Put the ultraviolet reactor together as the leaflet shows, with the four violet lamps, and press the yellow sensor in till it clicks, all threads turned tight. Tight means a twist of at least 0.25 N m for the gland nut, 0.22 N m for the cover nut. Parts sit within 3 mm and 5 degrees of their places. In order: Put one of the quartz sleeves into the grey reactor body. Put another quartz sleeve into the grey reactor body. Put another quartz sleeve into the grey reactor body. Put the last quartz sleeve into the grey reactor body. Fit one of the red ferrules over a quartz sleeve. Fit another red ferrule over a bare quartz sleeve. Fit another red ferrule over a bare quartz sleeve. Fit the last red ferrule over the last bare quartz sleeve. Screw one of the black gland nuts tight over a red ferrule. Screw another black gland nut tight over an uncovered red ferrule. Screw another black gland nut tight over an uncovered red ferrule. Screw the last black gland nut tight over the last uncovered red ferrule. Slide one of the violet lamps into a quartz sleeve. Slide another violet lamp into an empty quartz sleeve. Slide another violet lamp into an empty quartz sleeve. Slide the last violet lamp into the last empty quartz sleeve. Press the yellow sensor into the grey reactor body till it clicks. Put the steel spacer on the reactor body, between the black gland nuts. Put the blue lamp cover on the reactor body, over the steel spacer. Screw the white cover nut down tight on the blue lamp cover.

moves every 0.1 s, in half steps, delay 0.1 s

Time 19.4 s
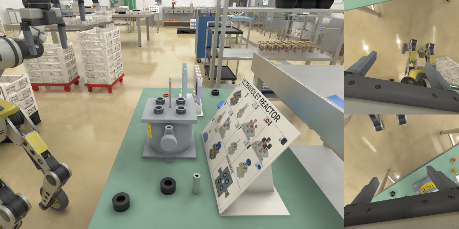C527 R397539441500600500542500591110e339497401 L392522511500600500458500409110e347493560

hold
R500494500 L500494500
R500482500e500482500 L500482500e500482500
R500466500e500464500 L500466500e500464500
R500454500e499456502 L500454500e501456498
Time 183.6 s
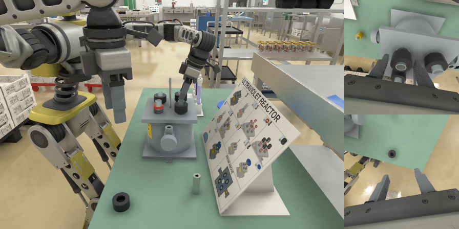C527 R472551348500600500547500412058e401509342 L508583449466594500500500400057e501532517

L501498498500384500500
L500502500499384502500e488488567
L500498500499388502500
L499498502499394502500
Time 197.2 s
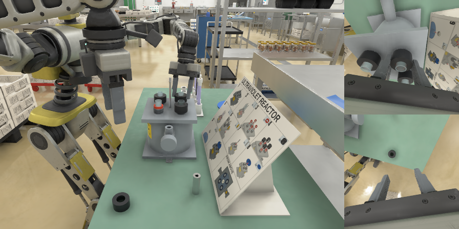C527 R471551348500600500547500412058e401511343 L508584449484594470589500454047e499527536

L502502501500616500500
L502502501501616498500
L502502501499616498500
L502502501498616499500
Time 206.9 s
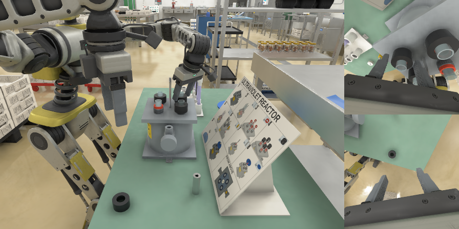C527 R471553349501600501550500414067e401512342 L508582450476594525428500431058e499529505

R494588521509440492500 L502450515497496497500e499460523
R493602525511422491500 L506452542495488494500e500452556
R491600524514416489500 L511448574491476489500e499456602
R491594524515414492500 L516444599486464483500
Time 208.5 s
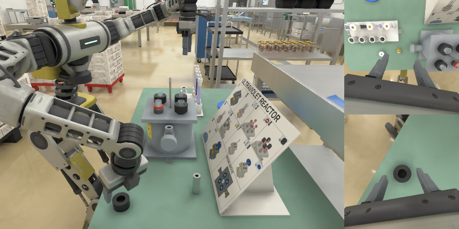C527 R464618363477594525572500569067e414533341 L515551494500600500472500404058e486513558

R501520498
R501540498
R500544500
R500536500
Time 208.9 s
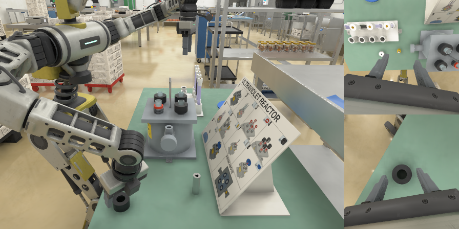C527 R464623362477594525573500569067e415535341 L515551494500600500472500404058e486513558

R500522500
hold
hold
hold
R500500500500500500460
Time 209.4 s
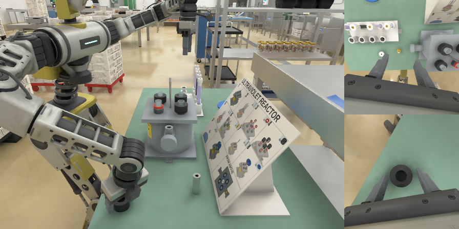C527 R464628362477594525573500569067e417537342 L516551494500600500472500404058e486513558

R500500500500500500460
R500500500500500500460
R500500500500500500490
R500486500500500500490
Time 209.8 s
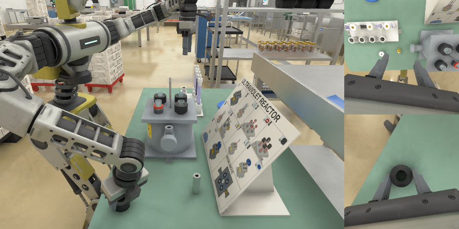C527 R464628362477594525573500569047e417537342 L516551494500600500472500404058e486513558

R501462502499500502490
R506438514
R512420537
R519412556e501460502
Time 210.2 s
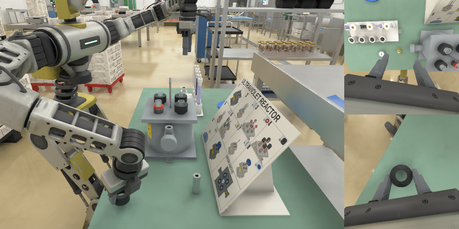C527 R465620364476594525573500569047e415534341 L516551494500600500472500404058e486513558

R524412568
R527416577
R528420581
R529424584
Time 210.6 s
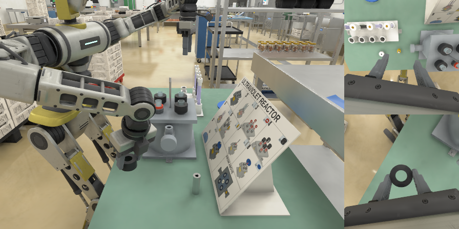C527 R470601378476594524573500569047e418526343 L516551494500600500472500404058e486513558

R529426584e546462526
R531428586e549460531
R532430589e550462536
R531436591e554464543
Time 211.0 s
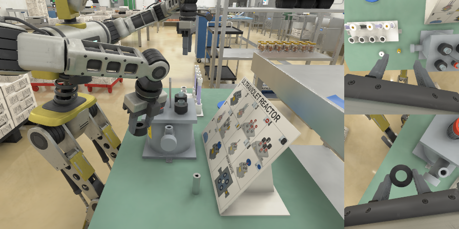C527 R476584397476594524573501569047e428518348 L516551494500600500472500404058e486513558

R533442593e556466550
R532458589
R529478579
R524494568
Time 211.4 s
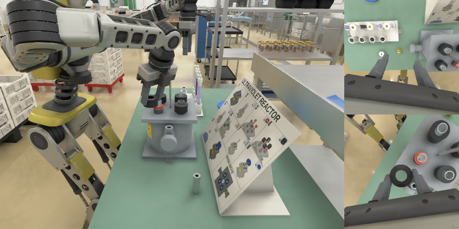C527 R483572417476594524572501569047e440511359 L516551494500600500472500404058e486513558

R521502556501500498500
R513504539
hold
hold
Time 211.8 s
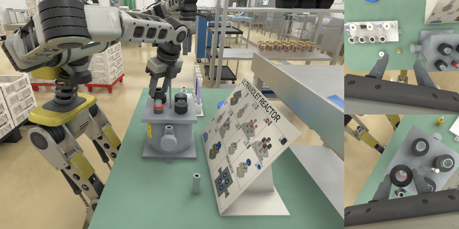C527 R487571429476594524572501569047e448511367 L516551494500600500472500404058e486513558

hold
R500500500
R500510500
R501528498e504506501
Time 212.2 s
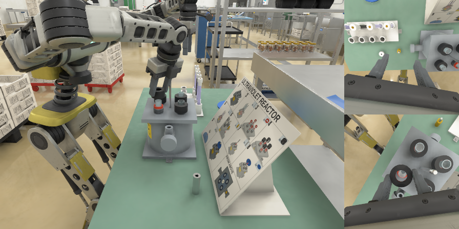C527 R488571430477594525573500569047e448511367 L516551494500600500472500404058e486513558

R501538498
R502536501
R500532500
R500528500
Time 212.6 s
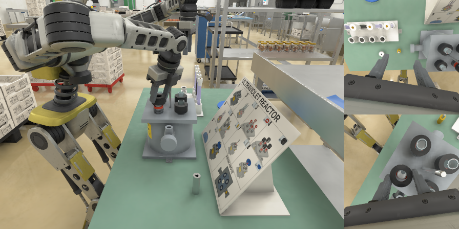C527 R488578430476594525572500569047e449513367 L516551494500600500472500404058e486513558

R500522500
hold
hold
R500502500500542500500
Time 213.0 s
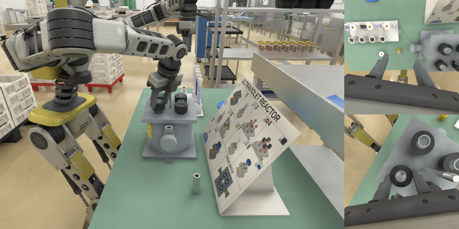C527 R488583430477594525572500569047e450515367 L515551494500600500472500404058e486513558

R500502500500586500500e462478468
R500502500500602500500
R500502500500602500500
R500502500500600500500e464448494
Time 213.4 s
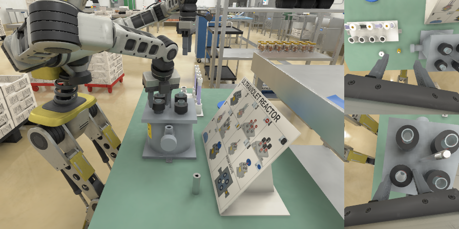C527 R488583430489594532594500534047e444512362 L515551494500600500472500404058e486513558

R500502500500598500500
R500502500500594500500
R500502500500588500500e488420553
R500502500499586502500
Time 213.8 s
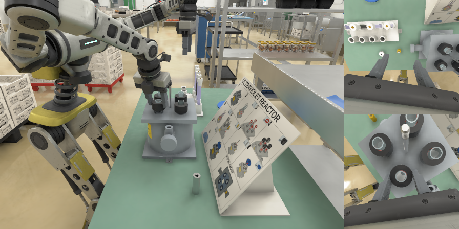C527 R488583430517594530588500452047e437499363 L515551494500600500472500404058e486513558

R500502500499586502500
R500502500499588502500
R500502500499590502500e501432630
R500502500499594502500e502454620
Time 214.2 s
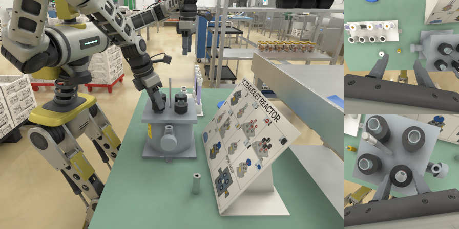C527 R488583430532594514540500408047e436481383 L515551494500600500472500404058e486513558

R500504500499598502500e515490569
R500504500500602500500e532520518
R500502500500604500500e543532502
R500502500500600500500
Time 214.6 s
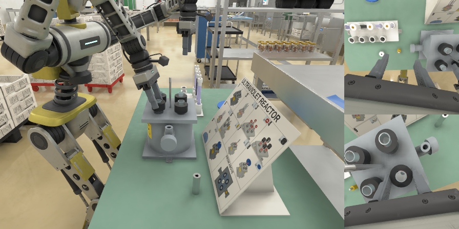C527 R488583430533594489468500405047e439477400 L515551495500600500472500404058e486513558

R500502500500564500500
R500502500500524500500
hold
hold
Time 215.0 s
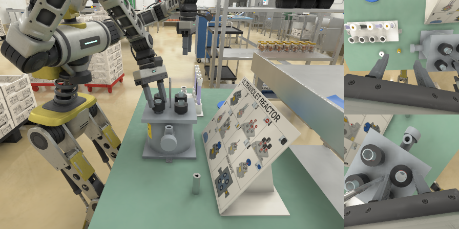C527 R488583430524594475428500431047e444480404 L515551494500600500472500404058e486513558

R501502498501450502510
R500502500501402502500e486508421
R500502500500384500500e490536380
R499500502500384500500e491568355
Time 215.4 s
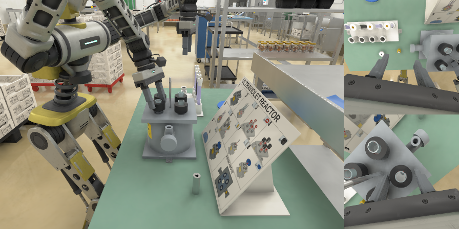C527 R488583430530594485457500410057e442480396 L515551495500600500472500404058e486513558

R500500500500394500500e486576371
R501500498500404500500e483580395
R500500500500408500500e485586410
R500500500500410500500e488592428
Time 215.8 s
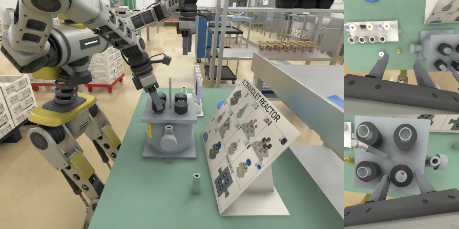C527 R488583430532594512537500407057e440496368 L515551494500600500472500404058e486513558

R502500501500410500500e494594444
R502500501500408500500e502602459
R500500500500404500500e508606473
R501502498500400500500e521596498
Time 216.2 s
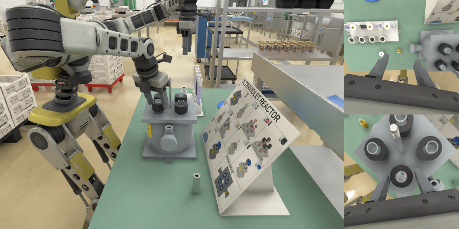C527 R488583430519594528583500444057e439517355 L516551494500600500472500404058e486513558

R502502499500394500500
R501500502502388501500
R499500502502386499500
R500502500501406498500
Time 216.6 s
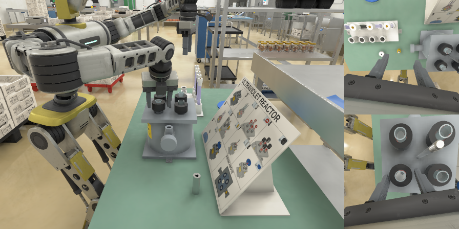C527 R488583429489594532596501529057e445531358 L516551494500600500472500404058e486513558

R500500500500452500500
hold
hold
hold
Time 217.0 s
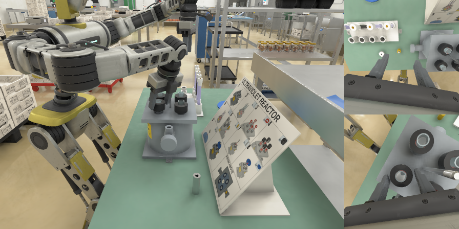C527 R488583430477594526575500566057e450533364 L515551494500600500472500404058e486513558

R500500500498548499460
R500500500498598499460
R500500500501614498460e451486454
R500500500501610498490
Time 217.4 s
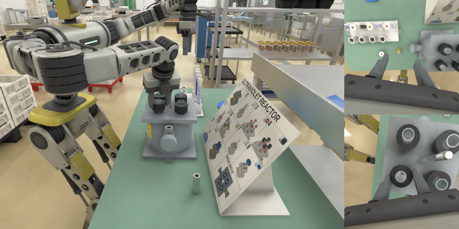C527 R488583430488594532594501535047e446532359 L516551494500600500472500404058e486513558

R500500500500604500490
R500500500500600500490
R500500500500598500500e492476498
R500500500500596500500
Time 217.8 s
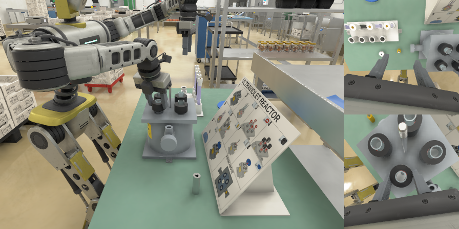C527 R488583430517594529586500448047e439528353 L515551494500600500472500404058e486513558

R500500500498596499500
R500500500498598499500
R500500500500602500500
R500500500500608500500
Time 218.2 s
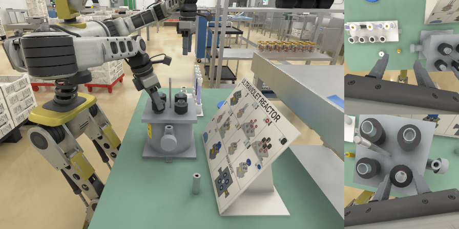C527 R488583430533594510528500404047e442524357 L516551494500600500472500404058e486513558

R500500500500612500500
R500500500499616502500
R500500500499614502500
R500500500498576499500e529494544
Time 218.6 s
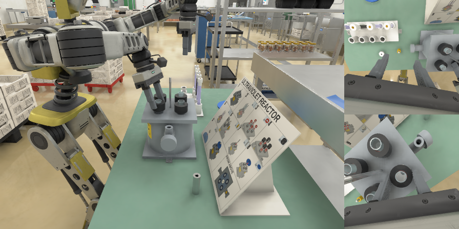C527 R488584430529594482446500416047e453522369 L516551494500600500472500404058e486513558

R500500500498530499500
hold
hold
R500500500499450502510
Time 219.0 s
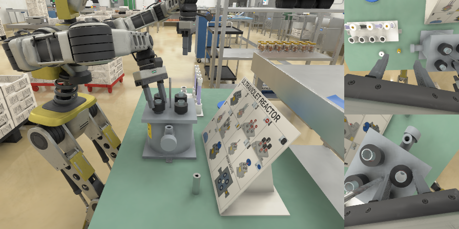C527 R488584430524594475428500431047e457522374 L516551494500600500472500404058e486513558

R500500500499402502500
R498500499500384500500
R498500499502384501500e445506438
R500500500500390500500
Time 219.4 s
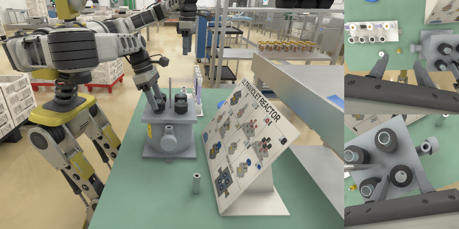C527 R488584430534594496489500401057e450523365 L516551494500600500472500404058e486513558

R500500500500396500500
R500500500500400500500
R501500498500402500500
R500500500500402500500
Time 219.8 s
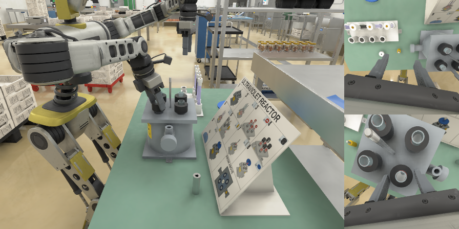C527 R488584430526594521563500422057e441526355 L515551494500600500472500404058e486513558

R502500501500402500500
R502500501500402500500
R500500500500398500500
R500500500501392498500e532508526
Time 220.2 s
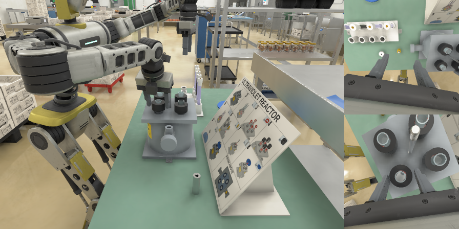C527 R488583430505594533599500485057e440530354 L516551494500600500472500404058e486513558

R500502500500388500500
R500500500500388500500
R499500502502422501500
R500500500500470500500
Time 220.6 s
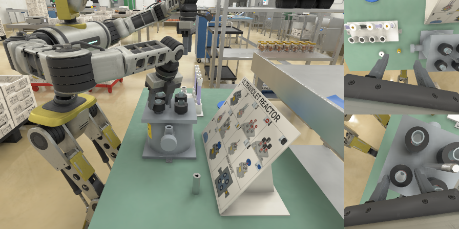C527 R488584430481594528583500556057e449533362 L516551494500600500472500404058e486513558

hold
hold
R500502500501550498460
R500502500501598498460
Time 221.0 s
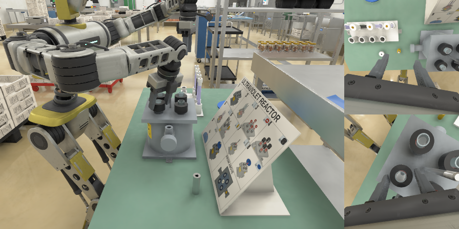C527 R488584430478594526578500562057e451533364 L516551494500600500472500404058e486513558

R500500500500612500460e454486457
R500500500500612500490
R500500500500606500490
R500500500500600500490
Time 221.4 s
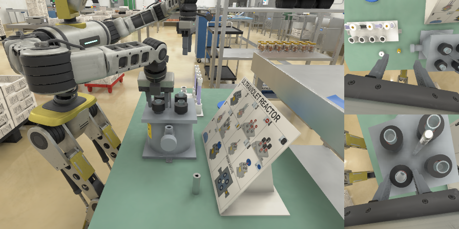C527 R488584430506594533599500483047e441530355 L515551494500600500472500404058e486513558

R500500500500598500500
R500500500500596500500e504472507
R500500500500596500500
R500500500500598500500e530492526
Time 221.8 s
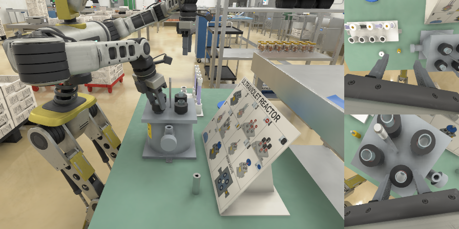C527 R488584430527594521562500421047e439526354 L515551494500600500472500404058e486513558

R500500500500602500500
R500500500500608500500
R500500500500612500500
R500500500500616500500e551490565
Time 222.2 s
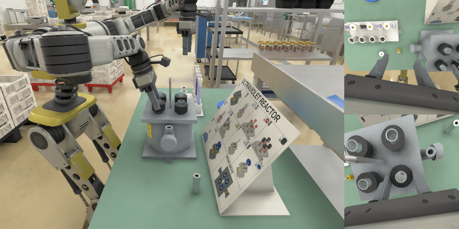C527 R488584430534594496487500401047e448524362 L516551494500600500472500404058e486513558

R500500500500614500500
R499500502500576500500
R499500502500530500500
hold
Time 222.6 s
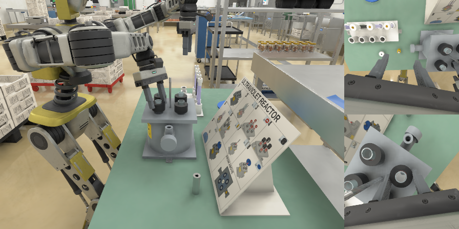C527 R488584430524594476430500429047e457523374 L516551494500600500472500404058e486513558

hold
R500500500500450500510
R500500500499400502500
R500500500499384502500e452504436
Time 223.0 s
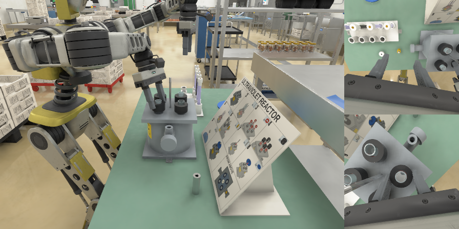C527 R488584430529594482448500415057e456523372 L516551494500600500472500404058e486513558

R498500499502386501500
R498500499502390501500
R500500500500396500500e454508457
R502500501501400498500
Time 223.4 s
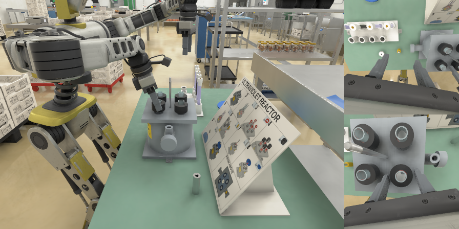C527 R488584430532594510530500405057e445526358 L515551494500600500472500404058e486513558

R500500500500402500500
R500500500500402500500
R500500500500402500500
R500500500500402500500
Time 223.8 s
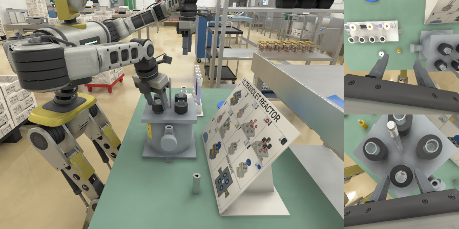C527 R488584430517594530587500450057e439529353 L516551494500600500472500404058e486513558

R500500500500398500500
R502500501501392498500
R502500501501388498500e543510538
R500500500500388500500
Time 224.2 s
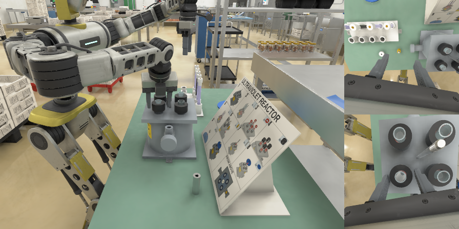C527 R488584430491594533596500527057e444533357 L516551494500600500472500404058e486513558

R500502500500422500500
R500502500500470500500
hold
hold
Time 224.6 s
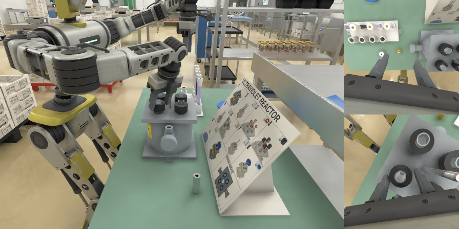C527 R488584430477594526575500566057e451534364 L516551494500600500472500404058e486513558

R500500500500550500460
R500500500500598500460e457488456 Le498500499
R498500499500612500460
R500500500501612498490
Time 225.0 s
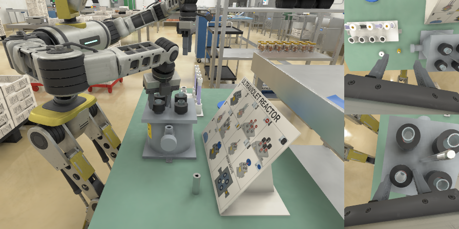C527 R488584430491594533597501525047e446533359 L515551494500600500472500404058e486513558

R500500500501606498490
R500500500500600500490
R500500500498596499500
R500500500498596499500
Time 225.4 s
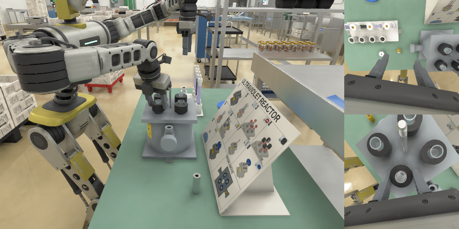C527 R488584430517594529586500448047e439529353 L515551494500600500472500404058e486513558

R500500500500598500500e518476518
R500500500498598499500e531484528
R500500500498600499500
R500500500500606500500
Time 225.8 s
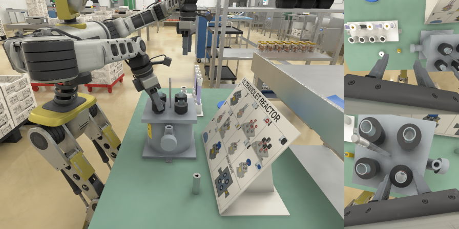C527 R488584430533594510528500404047e442526357 L516551494500600500472500404058e486513558

R500500500500612500500
R500500500500616500500
R500500500499614502500e546494562
R499500502500578500500
